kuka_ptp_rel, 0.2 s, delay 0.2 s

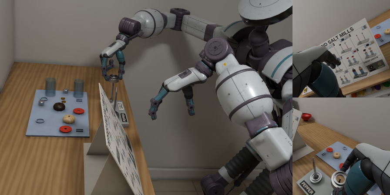R joints 114 80 -84 121 88 -49 36, 644 -297 169, -8 36 -93, 98 21 0, 29, tips 22 23 153, 22 90 155, 9 56 78. L joints 88 56 -36 140 62 -108 62, 563 211 252, 0 0 -100, -100 0 0, 119, tips 22 14 152, 30 -130 154, 6 -130 154. Torso joints 414. Base. Camera 1065 1231 809, -33 -85 -42, -94 30 13

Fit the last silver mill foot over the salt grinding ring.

R: PTP_REL {A1 0.75, A2 -0.17, A3 -4.50, A4 -0.32, A5 -2.00, A6 3.37, A7 0.21}
R: GRIP(13.7)
L: PTP_REL {A1 0.21, A2 -0.06, A3 0.07, A4 -0.01, A5 0.13, A6 -0.15, A7 0.02}
SET_torso({t1 -1.2})
